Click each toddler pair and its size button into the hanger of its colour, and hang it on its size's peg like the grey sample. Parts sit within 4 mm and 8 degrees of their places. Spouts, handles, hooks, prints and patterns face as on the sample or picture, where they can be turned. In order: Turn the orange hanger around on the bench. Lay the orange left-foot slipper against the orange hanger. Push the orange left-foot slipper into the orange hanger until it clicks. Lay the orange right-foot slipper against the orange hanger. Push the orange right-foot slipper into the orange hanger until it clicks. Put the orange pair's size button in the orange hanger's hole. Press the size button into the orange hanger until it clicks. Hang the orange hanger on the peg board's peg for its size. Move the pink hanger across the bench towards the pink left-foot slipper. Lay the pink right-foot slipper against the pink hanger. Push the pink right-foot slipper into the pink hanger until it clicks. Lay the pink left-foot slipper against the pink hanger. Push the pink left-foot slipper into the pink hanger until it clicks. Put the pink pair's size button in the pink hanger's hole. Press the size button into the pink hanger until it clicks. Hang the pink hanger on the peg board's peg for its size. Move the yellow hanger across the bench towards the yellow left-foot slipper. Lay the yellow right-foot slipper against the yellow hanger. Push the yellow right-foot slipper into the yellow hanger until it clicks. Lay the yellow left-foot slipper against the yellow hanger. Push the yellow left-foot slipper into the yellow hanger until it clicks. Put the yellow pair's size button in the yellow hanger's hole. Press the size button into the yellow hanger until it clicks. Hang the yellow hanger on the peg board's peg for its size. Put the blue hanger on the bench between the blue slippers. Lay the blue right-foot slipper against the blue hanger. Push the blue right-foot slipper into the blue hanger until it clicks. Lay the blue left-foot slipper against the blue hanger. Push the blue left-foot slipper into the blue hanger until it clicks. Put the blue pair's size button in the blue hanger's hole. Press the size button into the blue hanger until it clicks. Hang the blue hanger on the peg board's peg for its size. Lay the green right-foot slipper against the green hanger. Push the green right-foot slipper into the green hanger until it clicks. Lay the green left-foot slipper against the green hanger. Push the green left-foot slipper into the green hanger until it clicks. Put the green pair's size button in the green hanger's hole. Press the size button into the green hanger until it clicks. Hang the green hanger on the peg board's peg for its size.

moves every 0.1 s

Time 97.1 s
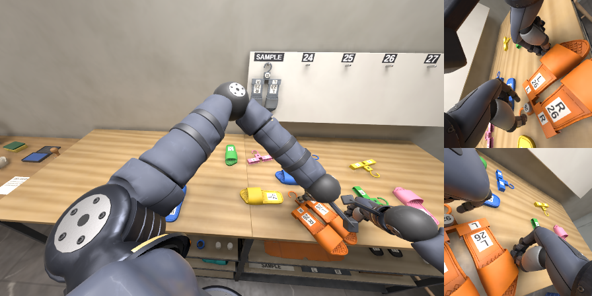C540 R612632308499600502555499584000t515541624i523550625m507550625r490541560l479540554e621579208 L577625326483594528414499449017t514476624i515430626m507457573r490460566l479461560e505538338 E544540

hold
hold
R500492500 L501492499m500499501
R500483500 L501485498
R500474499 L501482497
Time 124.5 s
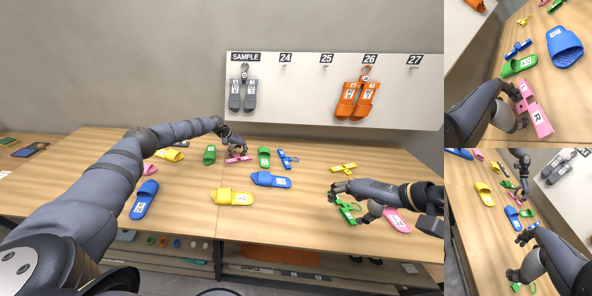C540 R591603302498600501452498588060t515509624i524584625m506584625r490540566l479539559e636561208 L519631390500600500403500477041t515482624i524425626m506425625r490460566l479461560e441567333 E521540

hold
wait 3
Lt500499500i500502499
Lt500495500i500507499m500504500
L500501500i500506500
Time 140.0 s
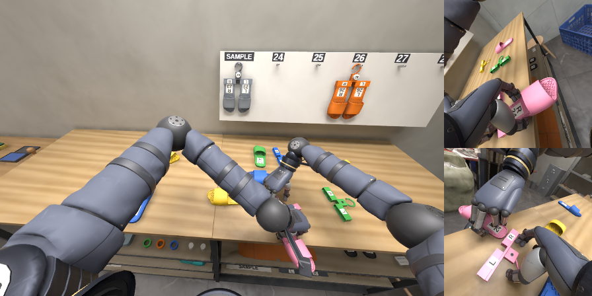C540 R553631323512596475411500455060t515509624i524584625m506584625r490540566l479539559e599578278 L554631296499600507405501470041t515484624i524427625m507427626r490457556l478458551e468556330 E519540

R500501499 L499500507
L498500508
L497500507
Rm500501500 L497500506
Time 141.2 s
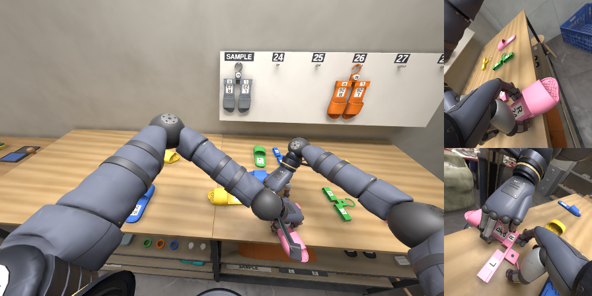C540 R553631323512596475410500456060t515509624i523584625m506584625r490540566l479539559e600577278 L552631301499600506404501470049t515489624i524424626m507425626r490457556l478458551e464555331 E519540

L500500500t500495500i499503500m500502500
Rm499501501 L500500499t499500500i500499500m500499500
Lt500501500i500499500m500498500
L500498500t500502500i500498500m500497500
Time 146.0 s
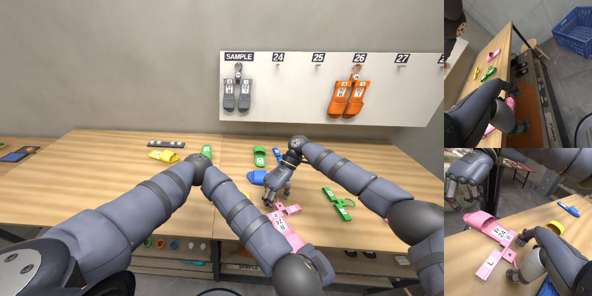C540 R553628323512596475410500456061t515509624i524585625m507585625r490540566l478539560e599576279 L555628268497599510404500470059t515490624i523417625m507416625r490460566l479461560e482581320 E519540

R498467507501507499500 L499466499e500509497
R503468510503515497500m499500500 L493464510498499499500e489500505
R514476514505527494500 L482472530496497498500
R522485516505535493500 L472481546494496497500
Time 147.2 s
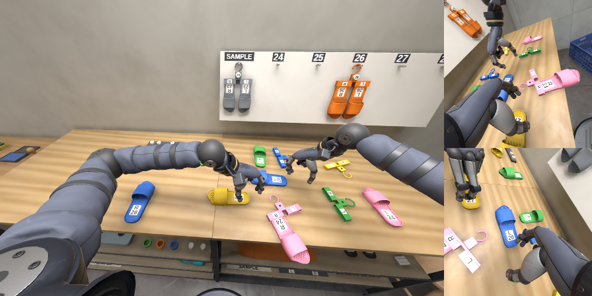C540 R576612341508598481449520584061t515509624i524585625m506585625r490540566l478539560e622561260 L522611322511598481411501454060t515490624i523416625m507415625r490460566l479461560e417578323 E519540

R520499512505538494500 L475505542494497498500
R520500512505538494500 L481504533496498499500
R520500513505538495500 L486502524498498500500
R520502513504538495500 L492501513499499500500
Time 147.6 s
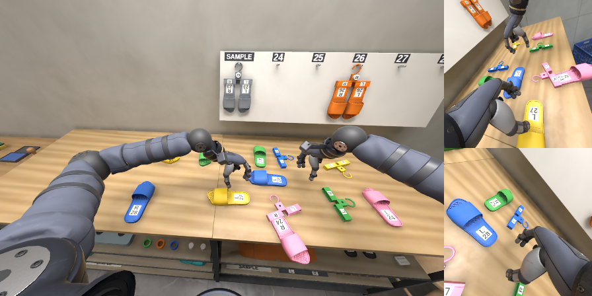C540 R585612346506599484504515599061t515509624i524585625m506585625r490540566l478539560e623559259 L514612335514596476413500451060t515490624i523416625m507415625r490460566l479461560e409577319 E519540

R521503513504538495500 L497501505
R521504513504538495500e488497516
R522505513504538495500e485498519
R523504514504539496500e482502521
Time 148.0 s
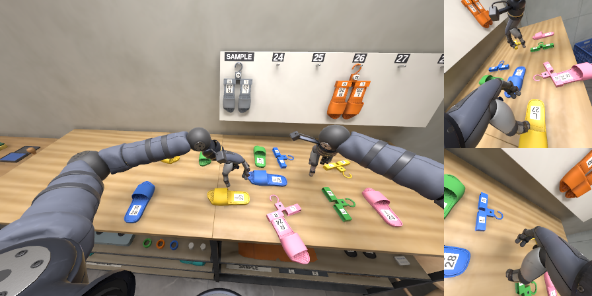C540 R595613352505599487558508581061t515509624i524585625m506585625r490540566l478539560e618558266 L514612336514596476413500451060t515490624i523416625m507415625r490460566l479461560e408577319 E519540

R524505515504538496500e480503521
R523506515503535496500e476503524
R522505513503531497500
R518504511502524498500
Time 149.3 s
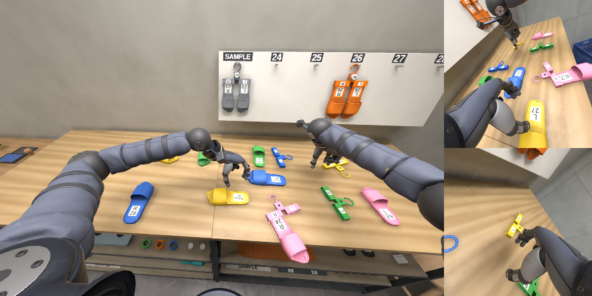C540 R608617360503599490595500531061t515509624i524585625m506585625r490540566l478539560e604561279 L514613335514596476413500451060t515490624i523416625m507415625r490460566l479461560e409577318 E519540

R503500499 B500500450
R504500498 L503500499 B500500439
B500500434
B500500434
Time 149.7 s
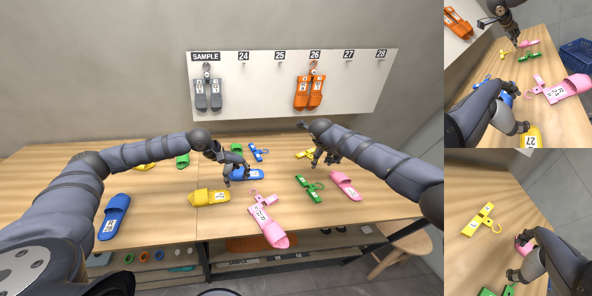C540 R608617360503599490595500531061t515509624i524585625m506585625r490540566l478539560e604561279 L514613335514596476413500451060t515490624i523416625m507415625r490460566l479461560e408577319 E519540

B500500440
B500500450
B500500465
B500500482
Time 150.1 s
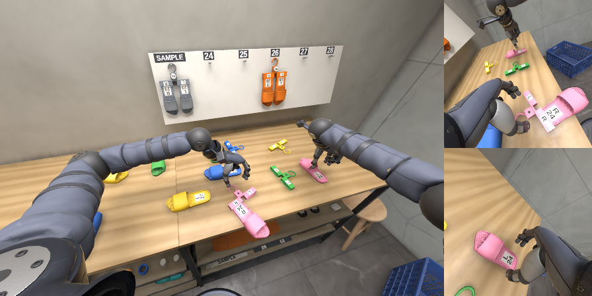C540 R608617360503599490595500531061t515509624i524585625m506585625r490540566l478539560e604561279 L514613335513596476413500451060t515490624i523416625m507415625r490460566l479461560e408577319 E519540

R498499501 L498500500
R497499502
L498500500
hold
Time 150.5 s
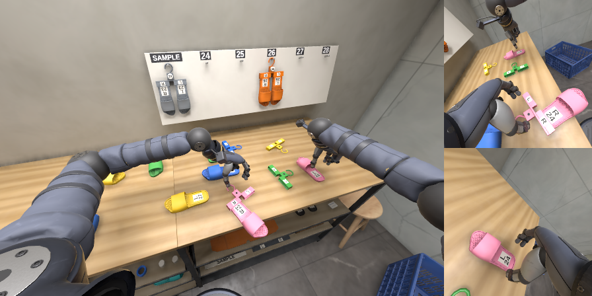C540 R608616361503599490595500531061t515509624i524585625m506585625r490540566l478539560e604561279 L514613335514596476413500451060t515490624i523416625m507415625r490460566l479461560e408577318 E519540

hold
R501500499
hold
hold
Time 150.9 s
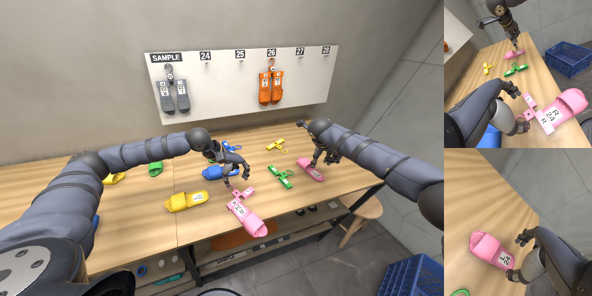C540 R608617360503599490595500531061t515509624i524585625m506585625r490540566l478539560e604561279 L514613335514596476413500451060t515490624i523416625m507415625r490460566l479461560e408577318 E519540

hold
R500501500t500499500m500501500
R501507499i500501500
R501514499
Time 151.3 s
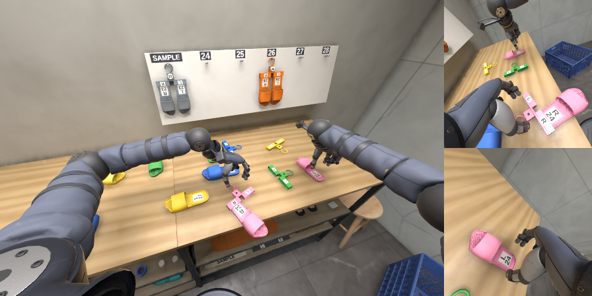C540 R608619360503599490595500531062t515509624i524585625m506585625r490540566l478539560e604562279 L514613335514596476413500451060t515490624i523416625m507415625r490460566l479461560e408577319 E519540

R501521498t500499500
R501525498
R501524498
R501519498
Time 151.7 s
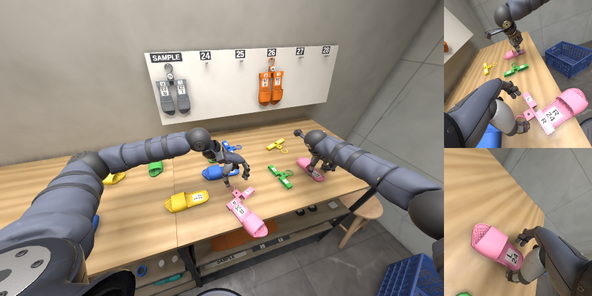C540 R608628360503599490595500531063t515508624i524586625m506585625r490540566l478539560e603567278 L514613335514596476413500451060t515490624i523416625m507415625r490460566l479461560e408577318 E519540

R500513499
R500509499
R500505500
hold
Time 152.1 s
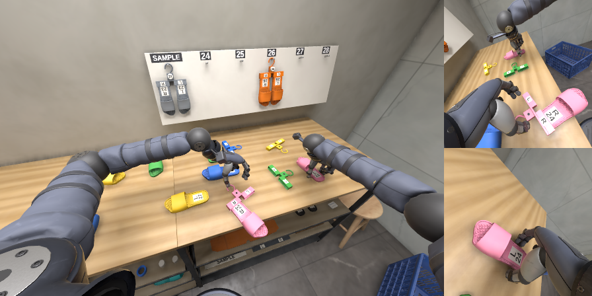C540 R608632359503599490595500531063t515508624i523585625m506585625r490540566l478539560e603569279 L514613335514596476413500451060t515490624i523416625m507415625r490460566l479461560e408577319 E519540

hold
Rt500504500i500495500m500496500
Rt500505500i500494500m500495500
Rt500505500m500495500
Rt500504500i500494500m500495500
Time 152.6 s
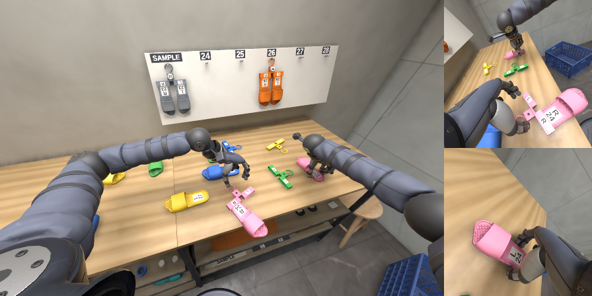C540 R608632360503599490595500531055t515512624i523583625m506581625r490540566l478539560e603569279 L514613335514596476413500451060t515490624i523416625m507415625r490460566l479461560e408577319 E519540

Rt500504500m500495500
Rt500504500i500495500m500495500
Rt500499500i500495500m500501500
hold
Ri500499500
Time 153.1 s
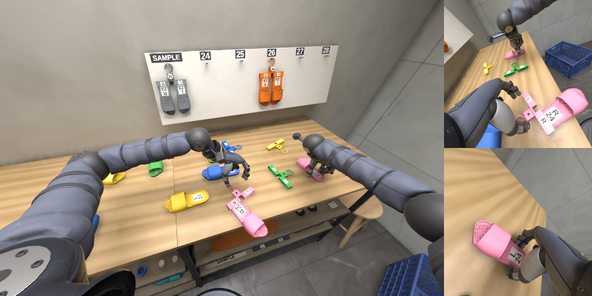C540 R609632360503599490595500531052t515512624i524579625m506579625r490540566l478539560e603569279 L514613335514596476413500451060t515490624i523416625m507415625r490460566l479461560e408577319 E519540

Rt500506499i500499500m500496499r500500499
Rt500511499i500496500m500494499r500500497l501500498
Rt501514499i500494500m500493499
R500500500i500493500r500500497l501501497 L500501501
R500492500i499492499m500492498r500500497 L499509504
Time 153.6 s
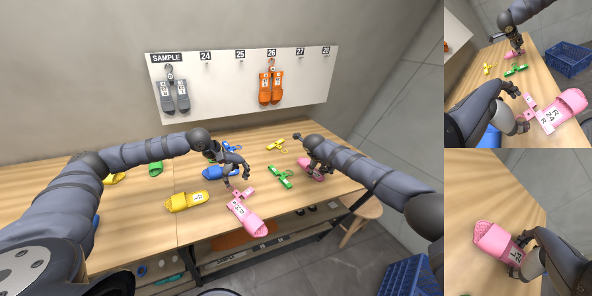C540 R608631360503599490595500531047t515517624i524579625m506578625r490540563l479539557e603569279 L514613336514596476413500451060t515490624i523416625m507415625r490460566l479461560e408577319 E519540

R499483501500499500500t500512498i499491499m500491498r500500497l501500498 L497518507
R498471502500496500500r500500497l500500498e506483498 L497520507
R495464501500491501500i500494499m500494499r500500497l500500498e511480494 L497517506
R486468494500480503500e522482484 L499510503
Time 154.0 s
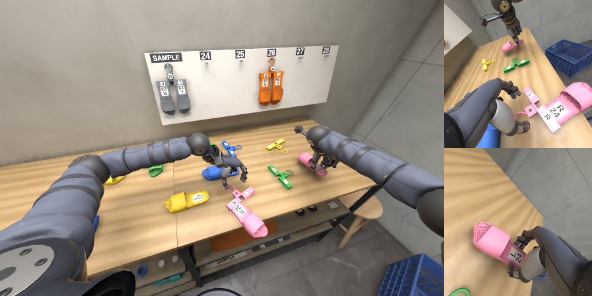C540 R607621360504600491593500538043t515517624i523576625m506575625r490540560l479540554e606563277 L513621338514596476413500451060t515490624i523416625m507415625r490460566l479461560e408580317 E519540

R476478487500469504500r500501497l500501498e529488476
R471487484501463505500e530493472
R470491484501462505500t501512498i499493499m500493499l500501498
R471494485501462504500
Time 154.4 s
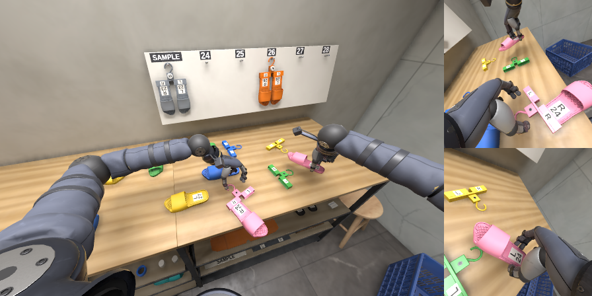C540 R596613354502600493562504578041t515519624i524575625m506574625r490541557l478541552e617559266 L513621339514596476413500451060t515490624i523416625m507415625r490460566l479461560e408580317 E519540

R473495486502462504500t501512498r500501499l500501499
R474496486502462504500 L499500500
R475495486501462504500e512500482
R476496487502462503500r499502499e510499484
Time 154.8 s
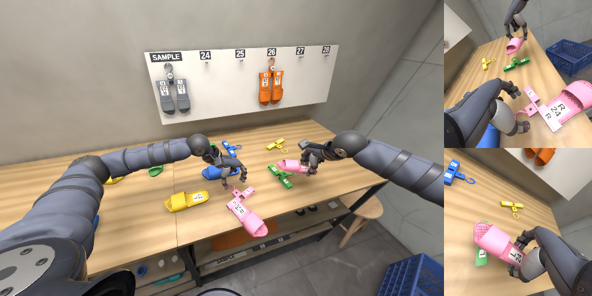C540 R584611348500600496510504599040t515519624i523574625m506573625r490542556l478542551e624560257 L512621339514596476413500451060t515490624i523416625m507415625r490460566l479461560e407580317 E519540

R476497488502462503500
R476499488502462503500
R477500488502462503500
R477501488502462502500
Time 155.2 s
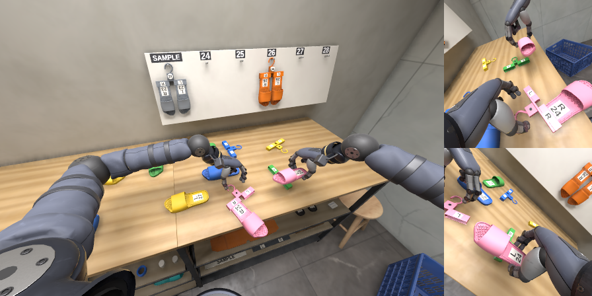C540 R574610343499600499454501589039t515519624i523574625m506573625r490543556l478542551e626562253 L512621339514596476413500451060t515490624i523416625m507415625r490460566l479461560e408580317 E519540

R476501488503462502500
R476503487503462501500
R476505487503462501500e491510512
R476506488503462501500e488509516
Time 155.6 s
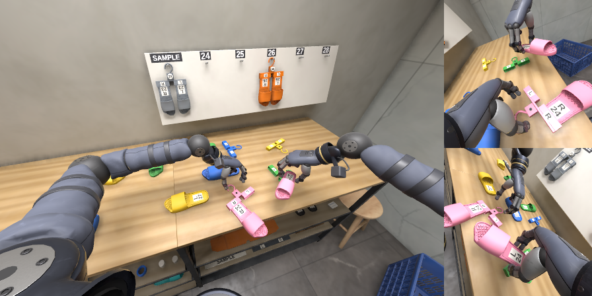C540 R565611338497600502417497556039t515519624i523574625m506573625r490543556l478542551e623567257 L512621339514596476413500451060t515490624i523416625m507415625r490460566l479461560e407580317 E519540

R476506487503462500500e485509519
R475507486504462499500e483509520
R474508486504462499500e481508521
R472508485503463499500e479506522
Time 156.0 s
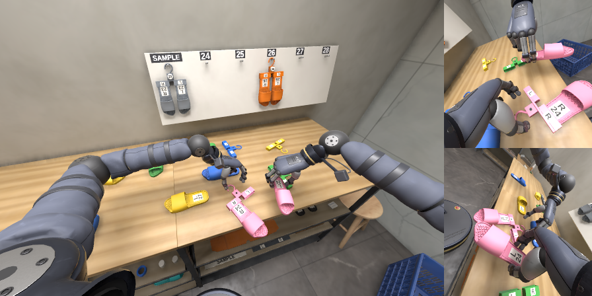C540 R552615331495600505400496494039t515519624i523574625m506573625r490543556l478542551e616571265 L512621339514596476413500451060t515490624i523416625m507415625r490460566l479461560e407580317 E519540

R471508485503464499500e477504523
R473507486503468499500
R476507487503473499500
R481506490502480499500
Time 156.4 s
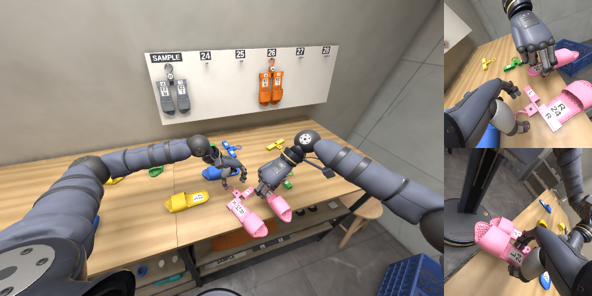C540 R540618325494600507414498448039t515519624i523574625m506573625r490543556l478542551e607573274 L513621339514596476413500451060t515490624i523416625m507415625r490460566l479461560e408580317 E519540

R486504492501487499500
R493502496501494500500
hold
R500499500500500500500
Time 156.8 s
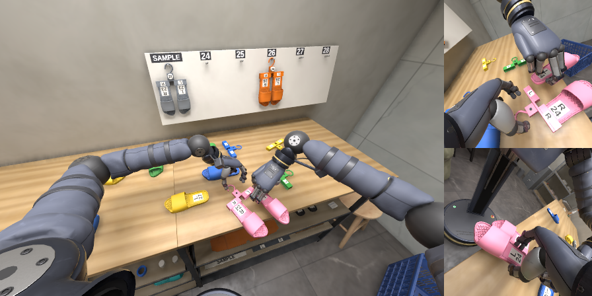C540 R537619324493599508421500438039t515520624i523574625m506573625r490543556l478542551e604573276 L513621339514596476413500451060t515490624i523416625m507415625r490460566l479461560e408580317 E519540

hold
R500501500 L500501500
R500510499499500500500 L501507498
R500520498 L503514496
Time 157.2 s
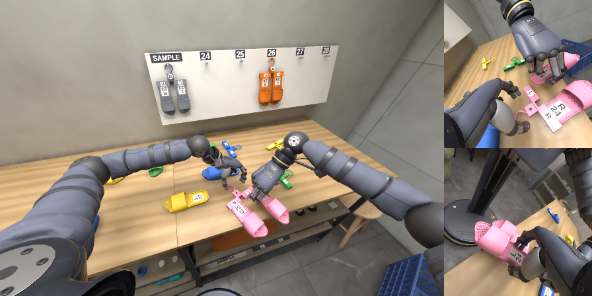C540 R537621323494600508422500438039t515520624i523574625m506573625r490543556l478542551e604574276 L513623339514596476413500451060t515490624i523416625m507415625r490460566l479461560e408581317 E519540

R499525498498500500500 L504518495
R498523499e496507501 L503519495
R496516500e496504502 L502515496
R495507503 L501509498
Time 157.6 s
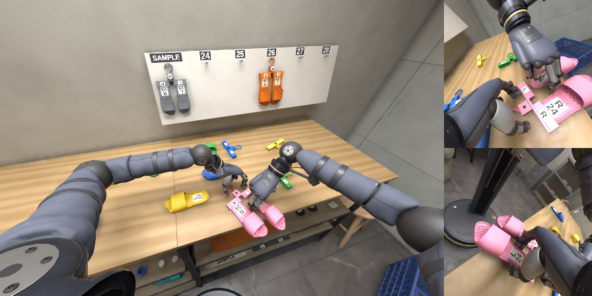C540 R536630323494600506422498438039t515519624i523574625m506573625r490543556l478542551e602578276 L514630336514596476413500451060t515490624i523416625m507415625r490460566l479461560e409584316 E519540

R495503504 L501504499
R496501505 L501502499
R496500505
R495499505
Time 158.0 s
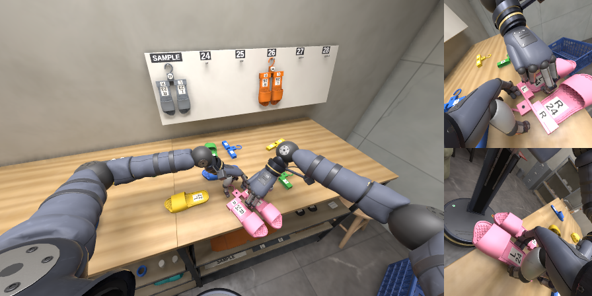C540 R534631325494600506422498438042t515517624i523575625m506574625r490543556l478542551e600578278 L514631336514596476413500451059t515490624i523416625m507416625r490460566l479461560e409585316 E519540

R495500506 Lm499500500
R495500506
R496500506t500514498i500494499
R496500505 Lm500500501
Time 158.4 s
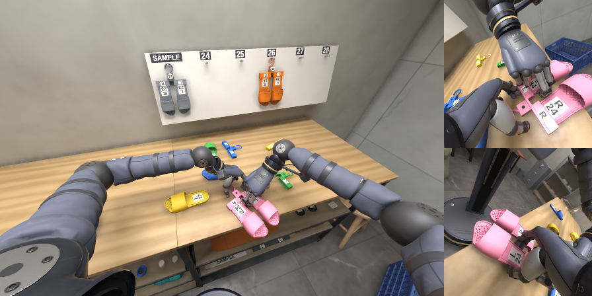C540 R532631328494600506422498438045t515516624i523576625m506575625r490543556l478542551e597578280 L514631336514596476413500451060t515491624i523416625m506416625r490460566l479461560e409585316 E519540

R497499503
hold
hold
R500500501 Li502499501
Rt500513499i500494500m499494499
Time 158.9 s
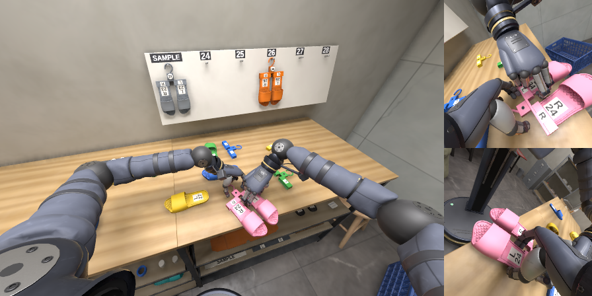C540 R531631328494600506422499438048t516514624i524577625m506576626r490543556l478542551e596578281 L514631337514596476413500451059t515491624i523416626m507416626r490460566l479461560e409585316 E519540

R501500500t500505500i500498500m500498500 Li502499500m499499500
Rt499500500i499500500m500501500 L500501499
R501500500t500499500i500502500m500502500 Li502499500
R501499500t500497500i500503500m500503500
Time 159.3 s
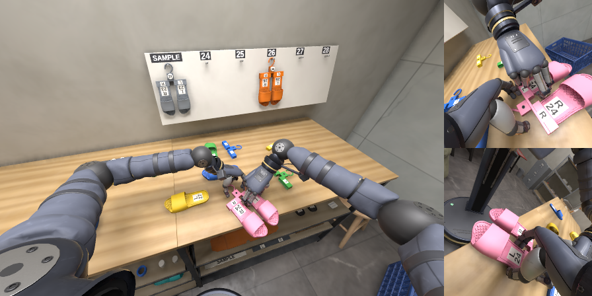C540 R531631328494600506422499438052t516512625i524579625m506578626r490543556l478542551e596578280 L514631336514596476413500451060t515491624i524415626m506415625r490460566l479461560e409585316 E519540

R501492500m500503500 Li501499500
R501484500
R503475498t499500500m500502500r500499502l500499501 Li499501500
R507472493t499501500r500498506l501497504
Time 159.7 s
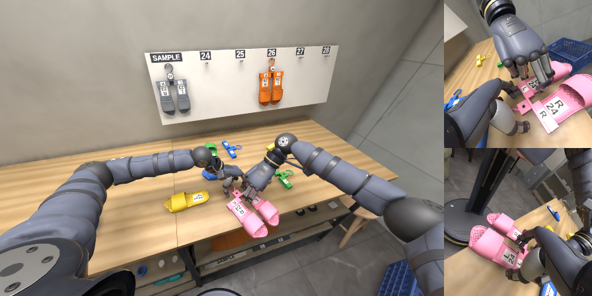C540 R532623327494600506422499438056t515510625i524581625m506581626r490542557l478541552e598576280 L514631336514596476413500451060t515491624i525415626m506415625r490460566l479461560e409585316 E519540

R518479483r500498504l501498506e523487488 Li499501500
R529489474t500501500r500499506l500500504
R535496470501500500500r500499505l500500503
R535500470r500499505 Lm500501500
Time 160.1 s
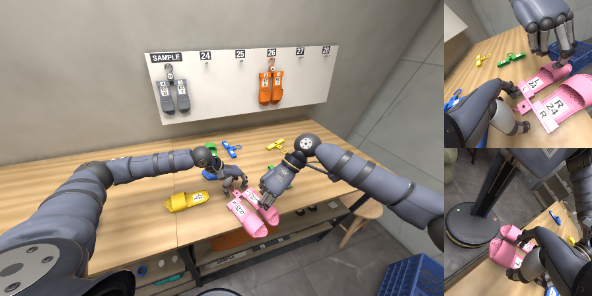C540 R545618317494600508421500438055t515511625i524581625m506582626r490540564l478540557e610572271 L514631336514596476413500451060t515491624i524416626m506415625r490460566l479461560e409585316 E519540

R534503470r500500502
R531507471500500500500r500500501l501500501 Lm501500500
R524517478l501500501e519504473
R516527486500500500500e510507482
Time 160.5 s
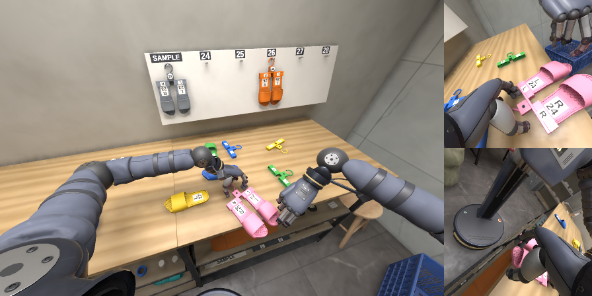C540 R557624306494599508421500438055t515511625i524581625m506582626r490540566l479539559e621574258 L514631336514596476413500451060t515491624i524416625m507416625r490460566l479461560e409585316 E519540

R508527494l500500501
R502522499
R497513503 Lm500500501
R494506506
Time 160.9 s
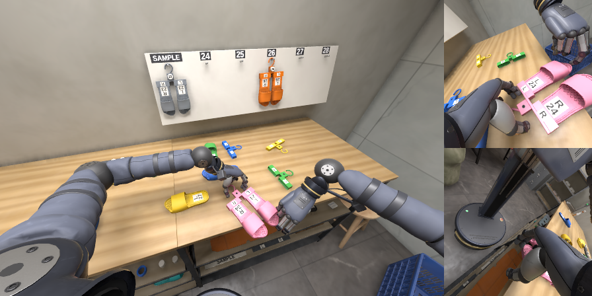C540 R557632305493599508421500438055t515511625i524581625m506582626r490540566l478539559e622578256 L514631336514596476413500451060t515491624i524416625m507416625r490460566l479461560e409585316 E519540

R493502509
R492500510
R491499512m499500499 Lm499500500
R490500513
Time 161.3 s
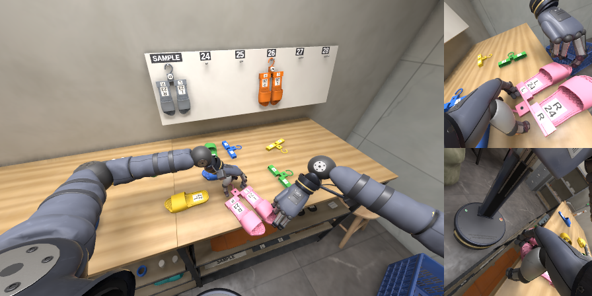C540 R554632309494600507422499437056t518512625i524581625m509584625r490540566l478539559e618579260 L514631337514596477413500450059t515491624i521417625m506416626r490460566l479461560e408585316 E519540

R489500514 Li503499500
R488499516t495500500
R487499518t491500499m494496500 Li506499500
R486500520m492493500
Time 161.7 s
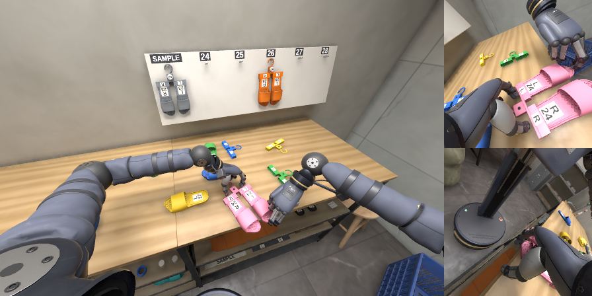C540 R552632312495600506422500437058t530512624i524581625m513589625r490540566l478539559e615579264 L513631339514597478414500448060t515491624i518415625m506415626r490460566l479461560e408584316 E519540

R485500522t484499500m491490500 Li508500501
R483499523m490488500 L504502492i509501501
R484499521t472499500m489485499 Li511503501
R499501502500500500500t467496500i499503500m488485499 L499502502500500500500t501499500i510500501 B500500500
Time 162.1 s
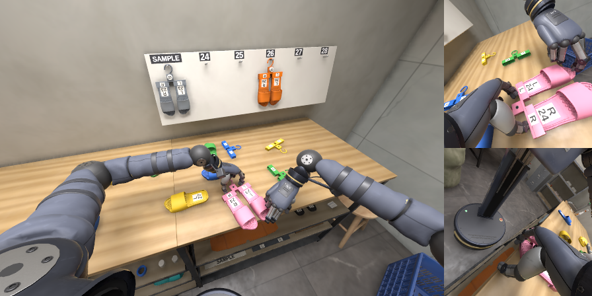C540 R550632314496600504423499436058t537513623i524581625m512590626r490540566l478539559e612579268 L512631341513597479416500446062t514490624i518412625m505415626r490460566l479461560e407584317 E519540

Rt463496500m487484498 Lt502494500i507503501m501503500r500500499l500500499
Rt465496498m492487498 L501501498t501489499i503506500m501505499r500500497l500500497
Rt469494498i500501500 Lt501488499i502507500m500506499l501500497
Rt468494497m497497499 Li503508500m500505499r500500497
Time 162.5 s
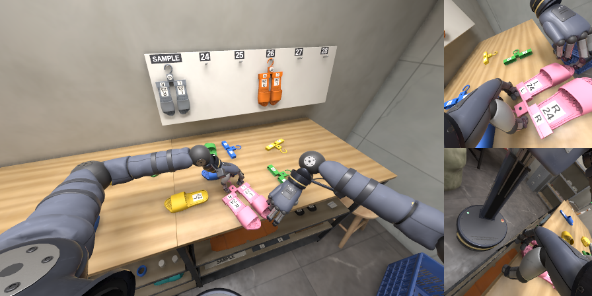C540 R552632312497600503423500437052t526512624i523584625m503576624r490540566l478539559e613579266 L511631341513597480416500445045t516479624i520417625m506421625r490460563l479461557e407584317 E519540

Rt467494497m498501500 Lt500510501i502499500m500496501r500500502l500500502
R496501507t466493496m498503500 Lm500494501r500500502
R500501503504500503500t465493496m498504501 Li503495500r500500502
R504502500505500504500t466493495m499504501 Li504497500r500500501
